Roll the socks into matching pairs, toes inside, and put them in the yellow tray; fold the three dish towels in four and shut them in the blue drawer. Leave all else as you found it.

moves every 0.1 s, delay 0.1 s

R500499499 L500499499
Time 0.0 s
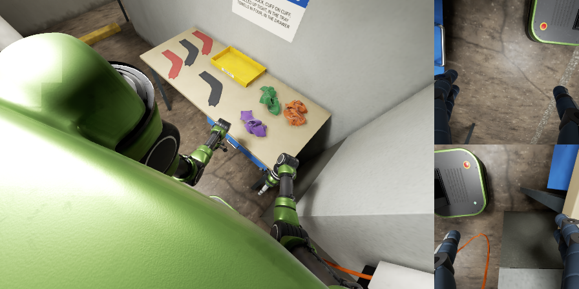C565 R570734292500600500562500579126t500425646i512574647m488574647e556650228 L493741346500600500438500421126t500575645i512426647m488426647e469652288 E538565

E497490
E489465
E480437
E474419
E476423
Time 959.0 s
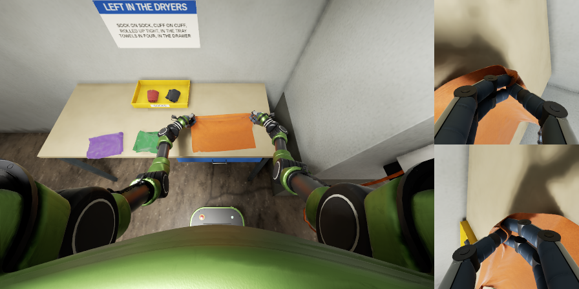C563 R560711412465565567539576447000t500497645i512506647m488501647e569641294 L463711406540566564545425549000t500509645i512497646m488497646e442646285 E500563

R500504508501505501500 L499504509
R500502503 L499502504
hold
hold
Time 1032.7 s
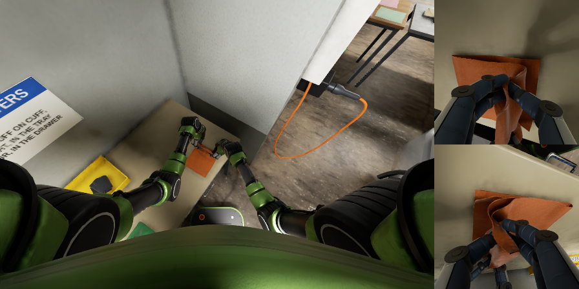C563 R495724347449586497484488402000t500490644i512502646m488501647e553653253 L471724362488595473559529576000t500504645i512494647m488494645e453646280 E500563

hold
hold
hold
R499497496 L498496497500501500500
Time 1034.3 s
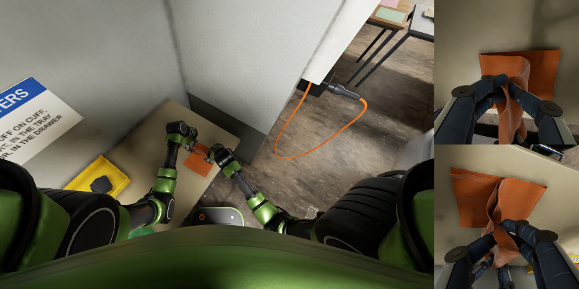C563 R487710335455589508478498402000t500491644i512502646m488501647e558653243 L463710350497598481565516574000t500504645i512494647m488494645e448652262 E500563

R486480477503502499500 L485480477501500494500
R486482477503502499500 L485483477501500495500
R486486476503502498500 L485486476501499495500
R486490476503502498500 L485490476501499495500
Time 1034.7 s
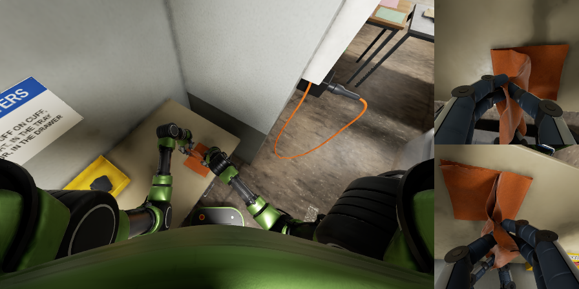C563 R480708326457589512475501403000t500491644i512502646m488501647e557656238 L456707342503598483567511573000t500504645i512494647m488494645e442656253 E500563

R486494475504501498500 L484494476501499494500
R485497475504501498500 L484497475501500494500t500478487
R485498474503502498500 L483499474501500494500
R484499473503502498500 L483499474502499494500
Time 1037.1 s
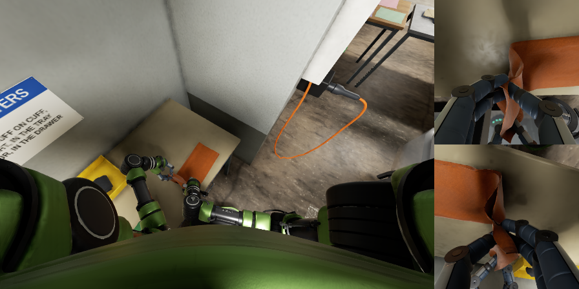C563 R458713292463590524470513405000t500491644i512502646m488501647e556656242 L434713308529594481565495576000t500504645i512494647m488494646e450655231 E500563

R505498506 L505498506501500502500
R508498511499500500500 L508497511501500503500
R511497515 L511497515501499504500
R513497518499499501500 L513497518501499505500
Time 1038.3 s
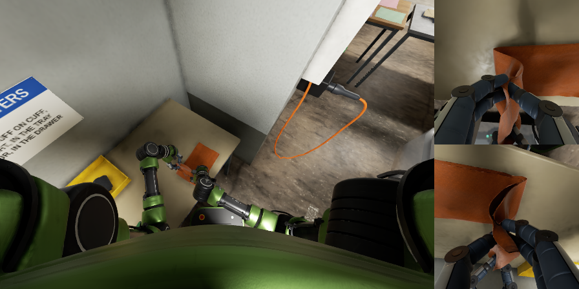C563 R468712308461590520472509404000t500491644i512502646m488501647e560656239 L443712324515598484564503577000t500504645i512494647m488494646e445656235 E500563

R516500522498499502500 L516500522500500505500
R516501522498499502500 L515501522500501505500
R516502523498499502500 L515502523500501505500
R516502523497498502500 L515502522499501506500
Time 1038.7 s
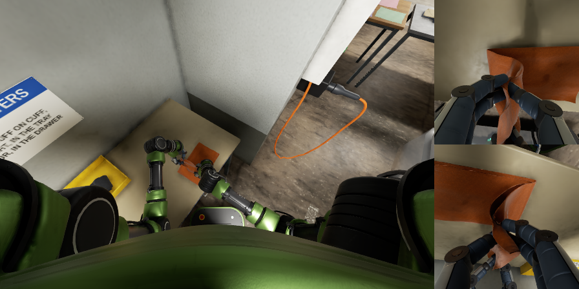C563 R473712316459590516473505404000t500491644i512502646m488501647e560656238 L449712331509598484563507577000t500504645i512494647m488494645e442656241 E500563

R516503522 L516503523499500506500
R516503522497498502500 L516503521499500505500
R515504521 L515504521499500505500
R515505521497498502500 L514505521499501505500
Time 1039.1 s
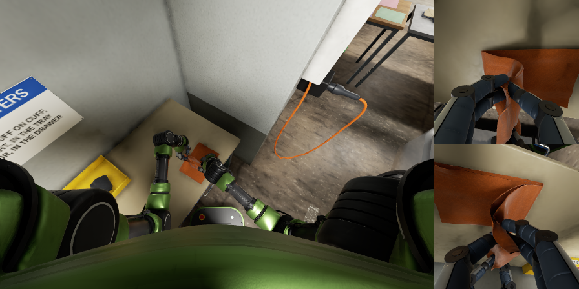C563 R477714323456589512475501403000t500491644i512502646m488501647e558656238 L453713338503598482563512577000t500504645i512494647m488494645e442656248 E500563

R514506520497498502500 L514506520499501506500
R514508520497498503500 L514508520498501506500
R514510520496498503500 L513511520498500506500
R514513520496498503500 L513513520497500505500
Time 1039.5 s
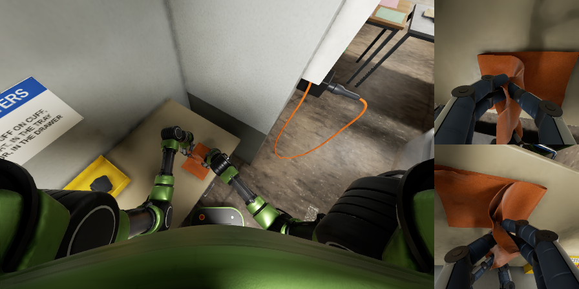C563 R481716328454589509477498403000t500491644i512502646m488501647e556656239 L457715344498598480563517576000t500504645i512494647m488494645e443656254 E500563

R513515519496498502500 L513515519497500505500
R512517517496498502500 L512517518497501505500
R512518516496498502500 L511518516497501505500
R511518514496498503500 L509518514497501505500
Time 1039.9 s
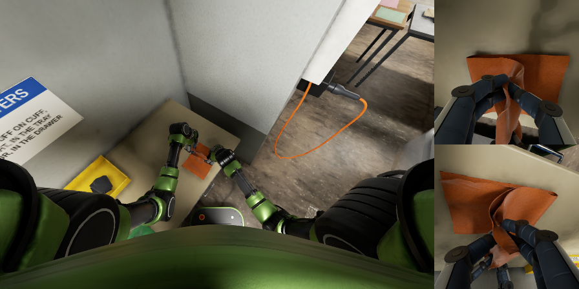C563 R488718336452588503481493402000t500491644i512502646m488501647e557653244 L464717351493597477561523576000t500504645i512494647m488494645e448651264 E500563

R509518512496498503500 L508518512498500505500
R507516508497498502500 L506516509498500504500
R505513506 L504513506499500503500
R504509503499499501500 L502508503499500502500
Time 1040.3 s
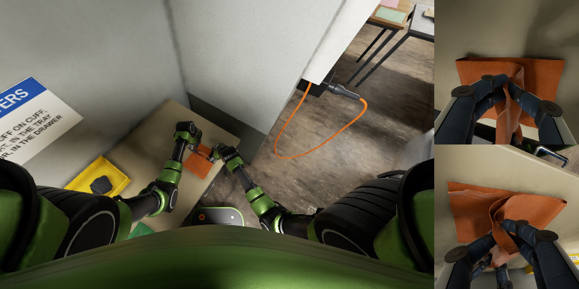C563 R490723340449586498483488402000t500491644i512502646m488501647e555653248 L466723355488596474560528575000t500504645i512494647m488494645e450649271 E500563

hold
L500501500
hold
hold
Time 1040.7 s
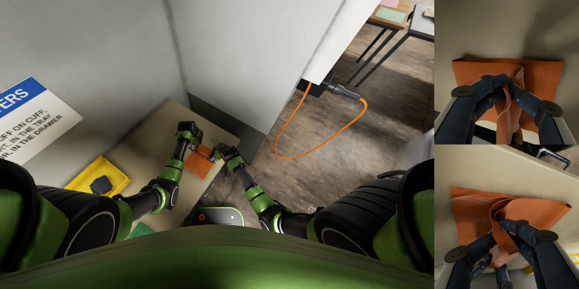C563 R491725340449586497484487402000t500491644i512502646m488501647e554653250 L467724356487595473560530574000t500504645i512494647m488494645e451649273 E500563

hold
R500500499 L500501500
R501501500499500500500 L500502501
R502503501 L501504503500500501500
R503505503498500500500 L501505504499500501500
R503506504498501500500 L502507504
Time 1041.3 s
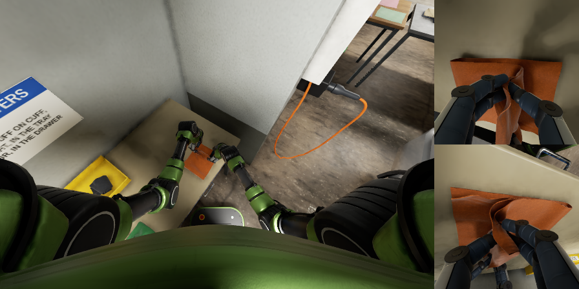C563 R491725341448586497484487402000t500491644i512502646m488501647e554653250 L467725356486595473560530575000t500504645i512494647m488494645e451648274 E500563

R504507504497501501500 L502508505499499501500
R504507504497501501500 L502508505499499501500
R504507504497501501500 L502508506499499502500
R504506504 L502508505
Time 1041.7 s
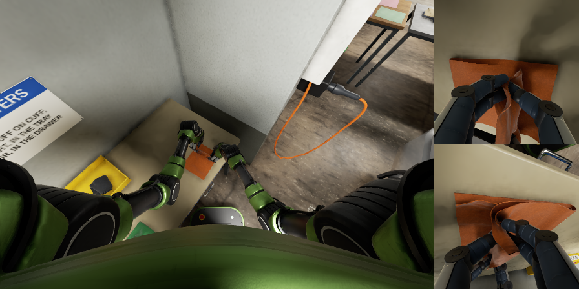C563 R492728343448585495483484403000t500491644i512502646m488501647e553653253 L468727358486595472559531574000t500504645i512494647m488494645e452647278 E500563

R504506504498501501500 L502507505499499501500
R504505503498501500500 L501506504499499501500
R503504502 L501505503
R502503500499500500500 L500503502
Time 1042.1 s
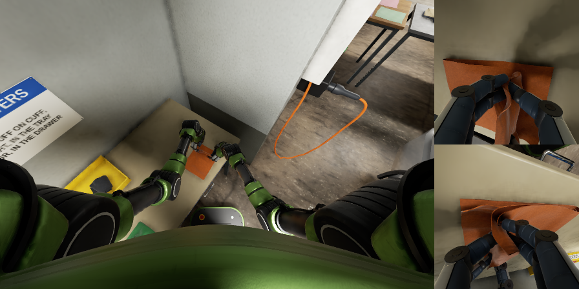C563 R493730344447585493482482403000t500491644i512502646m488501647e552653255 L469730360485594470558533575000t500504645i512494647m488494645e453645282 E500563

R501501499
hold
hold
hold
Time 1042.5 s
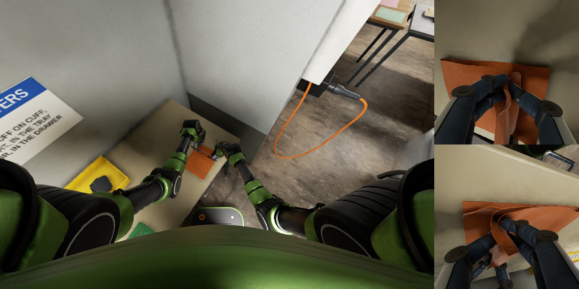C563 R494730345447584493483481403000t500491644i512502646m488501647e552652256 L469731360484594470557534575000t500504645i512494647m488494645e453645283 E500563

R501500499500501499500t500517491i500488493m500485491 L499499500501500500500t500482489i500516492m500511494
R502499500501501498500t500502497i500504498m500503498 L500499501502500499500t500499496i500500497m500497498
R502499501502502497500t500484501i500517500m500518500 L500499502503500498500t500514500i500484500m500486501
R502498501502502496500t500478502i500523501m500522500 L501499502504500498500t500526501i500478500m500480502
R501498501503502496500t500477502i500523501m500522499 L501498501504500497500t500528502i500476501m500476502
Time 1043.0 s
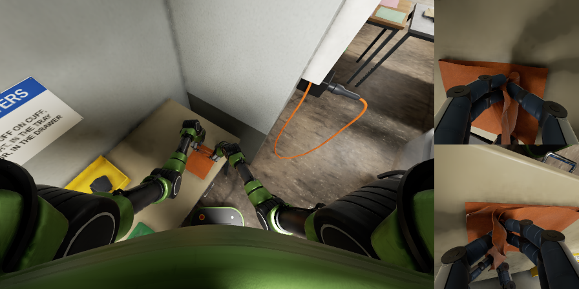C563 R494730345449586495481482403008t500485644i512510645m488509647e552653256 L469731361485595471558532575006t500510644i512487646m488488645e453645283 E500563

R501498502503502496500t500488501i500517501m500518500 L502498501504500497500t500517501i500486500m500485501
R501498502503502496500t500496500i500509500m500510500 L502498501504500497500
R501498502503502496500 L502498502504500498500t500501500
R501498502503502496500 L502498502504500498500
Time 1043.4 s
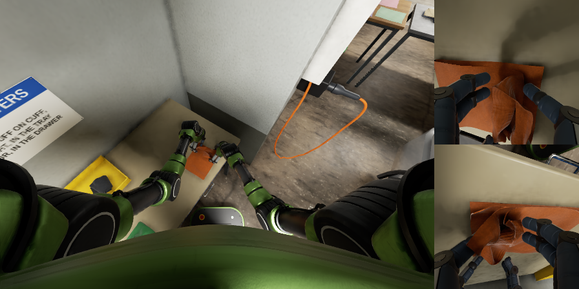C563 R495730346452588498478486403045t500468646i512530646m488529647e552653255 L470730362488596475559527576045t500532645i512469646m488470647e452646281 E500563

R501498502503502496500 L501499502504500498500
R502498502502502496500 L502498501504500497500
R502498502502502496500 L502498502504500497500
R502498502503501496500 L502498502504500497500
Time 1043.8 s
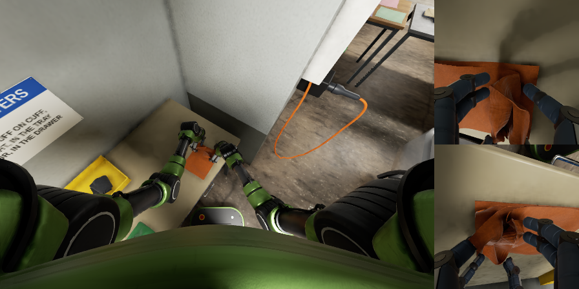C563 R495730347456590501476490404045t500468646i512531646m488530647e552653255 L471730363491597479559522577045t500532645i512469646m488470647e452647279 E500563

R501498502503501496500 L501498502504500498500
R502498502503501496500 L501498502504500498500
R502498502503502496500 L502498502504499498500
L501499501503499498500
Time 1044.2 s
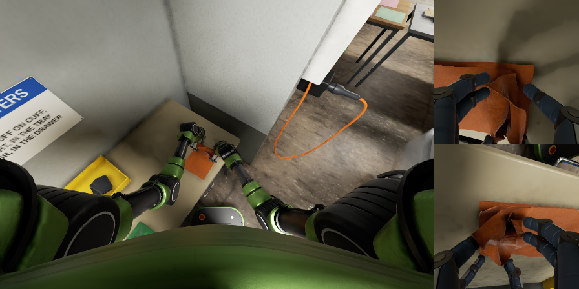C563 R496729348460592505474493404045t500468646i512531646m488530647e552653255 L471730364493598483560517578045t500532645i512469646m488470647e451647277 E500563

hold
hold
hold
hold
L501499499
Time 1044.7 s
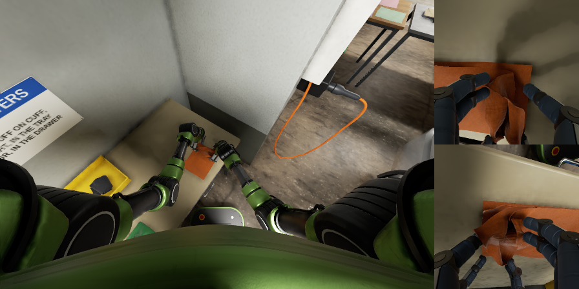C563 R496729349462592506473495404045t500468646i512531646m488530647e552653255 L471730364495599485559515579045t500532645i512469646m488470647e451648276 E500563

hold
R499500499
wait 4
R498499497500502498500 L499498496502500499500
R495498495500504495500 L498497493504500498500
R491497492501507490500 L497496489507499496500
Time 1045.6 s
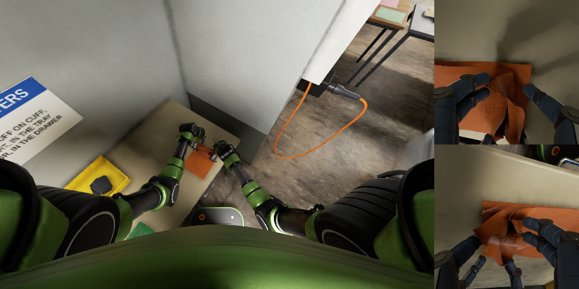C563 R496729349462592507472495404045t500468646i512531646m488530647e552653255 L472730364495599486559515579045t500532645i512469646m488470647e451648276 E500563

R488496491501509487500 L496496486509498495500
R487497490502511484500 L496497485511498493500
R488498491502512483500 L496498485511497493500
R491501492502510486500 L496501488509498494500
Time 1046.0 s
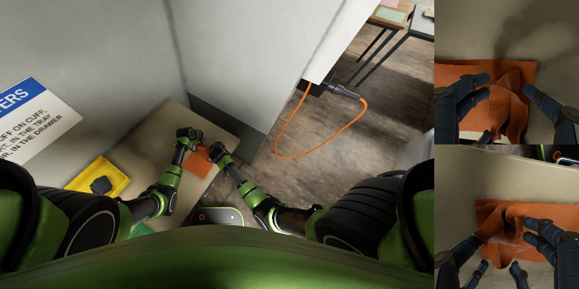C563 R493729346474596510464500407045t500468646i512531646m488530647e549652256 L471729361500600494559505581045t500532645i512469646m488470647e449651267 E500563

R494503494502507491500 L496504491
R497506494 L497507494503499498500
R498508496 L499509495
R500507498 L500507498501500500500
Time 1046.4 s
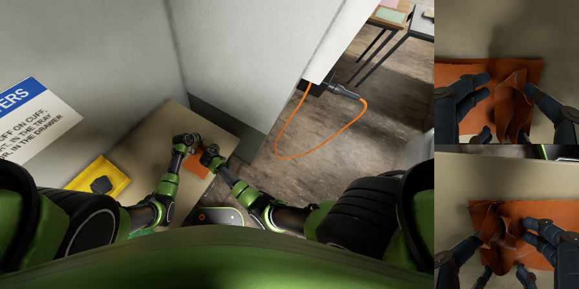C563 R491730345487598514456507410045t500468646i512531646m488530647e545652259 L470730358505600502557496582045t500532645i512469646m488470647e448652260 E500563

R502504501 L502504502
R505501506 L505501506
R507500509 L507499510
R509499512 L509499512
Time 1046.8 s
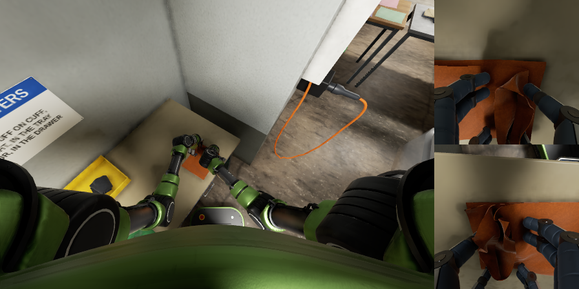C563 R491731345487598514456507410045t500468646i512531646m488530647e545651259 L470732359505600502557495582045t500532645i512469646m488470647e448652260 E500563

R510499513 L510499513
R510499514 L510499513
R509499513 L509499513
R508499513 L508499512
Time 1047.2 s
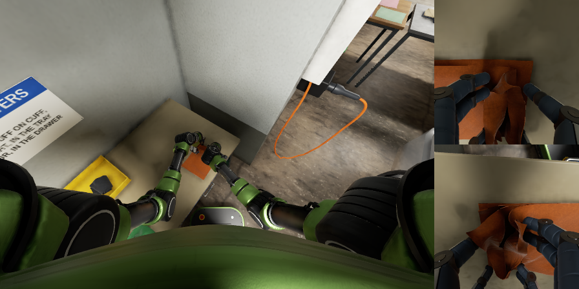C563 R494731349487598514456507410045t500468646i512531646m488530647e545651261 L473731363505600502557495582045t500532645i512469646m488469647e449651265 E500563

R508499512 L508498512
R508499511 L508499511
R509499511 L508498512
R508498511 L508499511
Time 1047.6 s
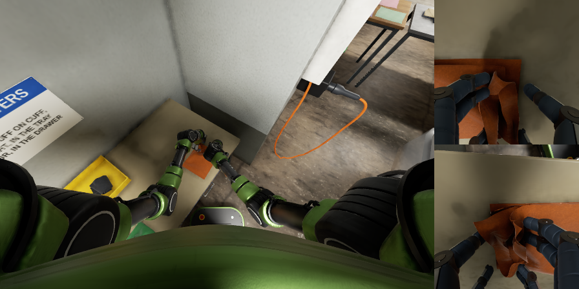C563 R496731353487598514456507410045t500468646i512531646m488530647e544651263 L475731367505600502557495582045t500532645i512469646m488469647e450650269 E500563

R508498511 L508498511
R508498512 L508498511
R508498512 L508497511
R508497512 L508497512
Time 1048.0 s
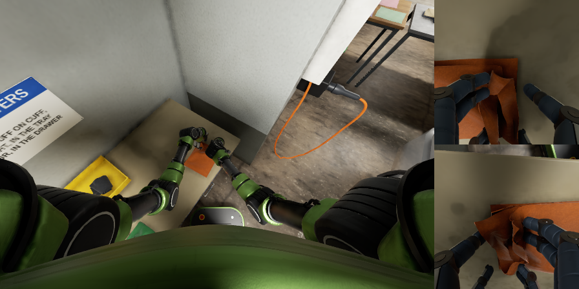C563 R499731356487598514456507410045t500468646i512531646m488530647e544650264 L477731370505600502557495582046t500532645i512469646m488469647e451649273 E500563

R509496512 L509496513
R509495512 L509495513
R509494512 L509494512
R508492511 L508492510
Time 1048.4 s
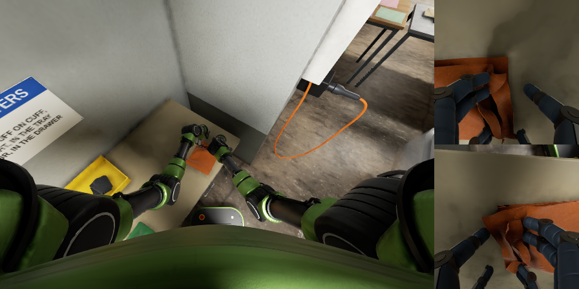C563 R501730360487598514456507410045t500468646i512531646m488530647e544650267 L480730374505600502557495582046t500532645i512469646m488469647e452647278 E500563

R507489509 L507489509
R505485507 L505485507
R504482505 L504482506
R504482504 L503481504
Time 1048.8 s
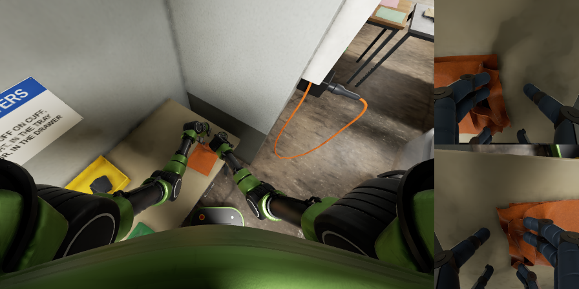C563 R503727364487598514456507410045t500468646i512531646m488530647e544650268 L482728377505600502557495582046t500532645i512469646m488469647e453646281 E500563

R503484503 L502483503
R502489501 L502488501
hold
hold
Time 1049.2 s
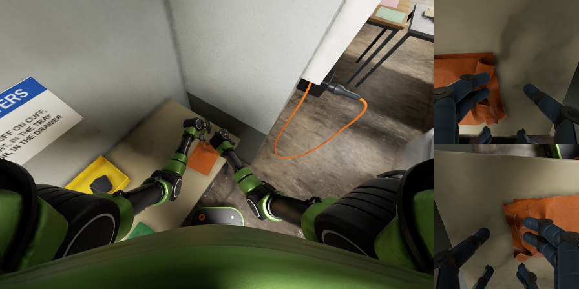C563 R504723365487598514456507410045t500468646i512531646m488530647e544650267 L483723379505600502557495582046t500532645i512469646m488469647e453646281 E500563

hold
hold
hold
B497497505
B492493514
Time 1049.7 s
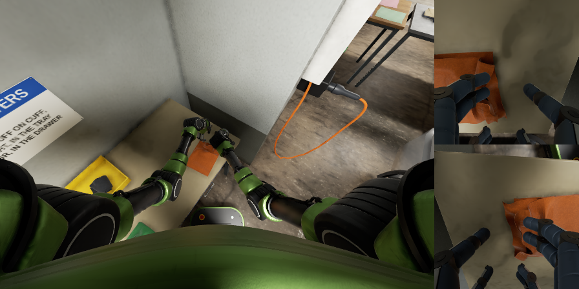C563 R504722365487598514456507410045t500468646i512531646m488530647e544650267 L483722379505600502557495582046t500532645i512469646m488469647e454646281 E500563

B485487525
L501498497 B480481535
B474476545
R502498497500500500500 B469471554
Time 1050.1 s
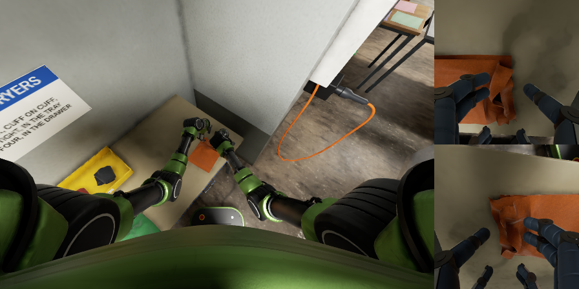C563 R503723363487598514457507410045t500468646i512531646m488530647e544651266 L482723377505600502556495582046t500532645i512469646m488469647e453647280 E500563

B465466561
B462462568
B459459574
B457457579
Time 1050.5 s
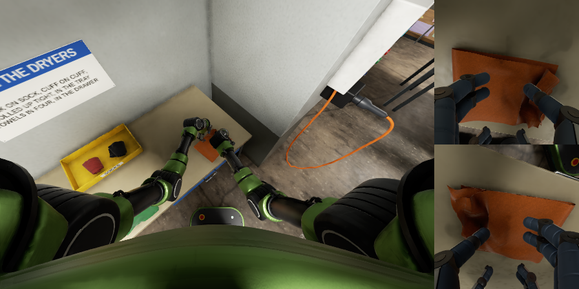C563 R500725363487598513458507409045t500468646i512531646m488530647e542653267 L478725377505600502555495583046t500532645i512469646m488469647e451649281 E500563

B455454582
B454453584
B453453585
B454454584
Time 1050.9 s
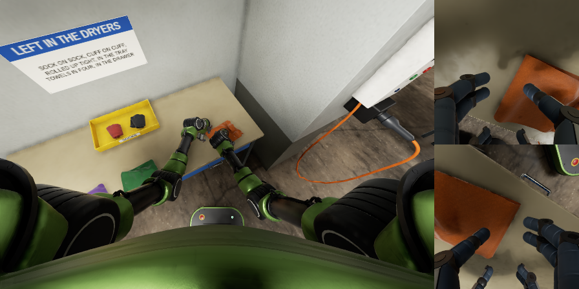C563 R500723366487598513459507409045t500468646i512531646m488530647e542651271 L478723379505600502555495583046t500532645i512469646m488469647e451647284 E500563

B455455582
B457456578
B460459574
B463463568
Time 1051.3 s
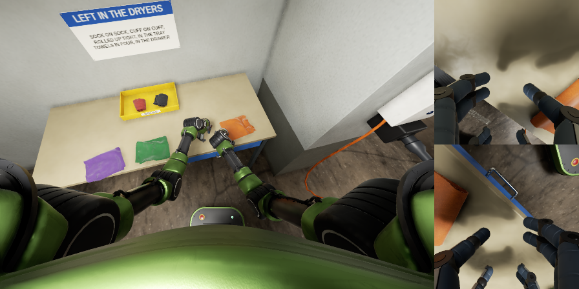C563 R505720361487598513458507410045t500468646i512531646m488530647e546648266 L484720375505600502556495583046t500532645i512469646m488469647e456644280 E500563

B466468560
B470472552
B476477543
B481482534
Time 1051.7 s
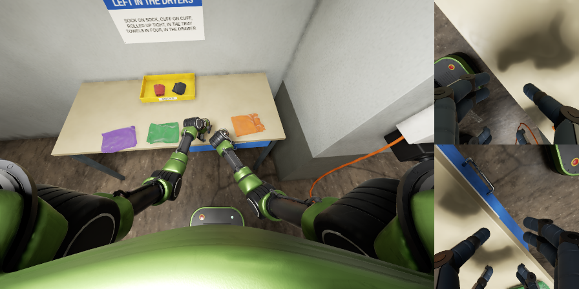C563 R504723370487598513457507410045t500468646i512531646m488530647e544651274 L482723383505600503556495583046t500532645i512469646m488469647e454647287 E500563

B487488523
B492494512
hold
hold
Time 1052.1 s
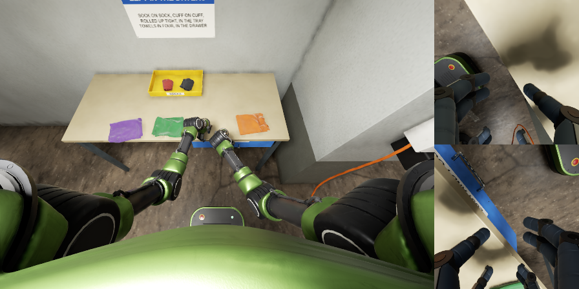C563 R505725366487598514456507410045t500468646i512531646m488530647e544652269 L484725380505600502557495582046t500532645i512469646m488469647e454648282 E500563

hold
hold
hold
hold
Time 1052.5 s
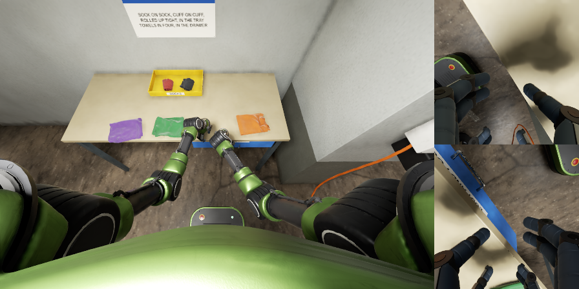C563 R504726364487598513456507410045t500468646i512531646m488530647e544654266 L482727378505600502557495582046t500532645i512469646m488469647e453650279 E500563

R501499499
hold
hold
R499500499500501501500t500503500i500497500m500498500 L497499500501502502500t500499500
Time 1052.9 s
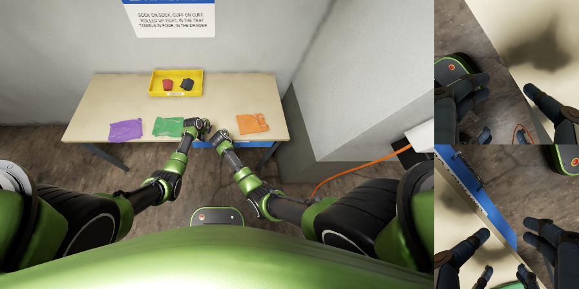C563 R505725365487598514456507410045t500468646i512531646m488530647e545652268 L484725379505600502557495582046t500532645i512469646m488469647e454648281 E500563

R499501498501502503500t500505499m500496499 L494498501502505505500t500496500i500503500m500503500
R498501498501504505500t500502500m500498500 L490497502503508508500t500499500i500501500m500501500
R498502498501506506500t500506498i500496499m500495499 L486496503505511511500
R497502498501507508500t500499500i500499500m500501500 L483494505506513513500
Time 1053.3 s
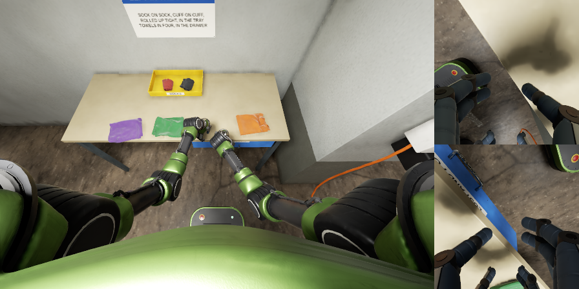C563 R503727364485598514454506411039t500471645i512528646m488527646e544654266 L480726378500600504561497579042t500530646i512470646m488471647e453650279 E500563

R496503498501508508500 L481494505506515515500
R496504498502508509500 L481493506506516516500
R496503498502508509500 L481492506506516516500
R497503497501508509500 L482491507506517516500
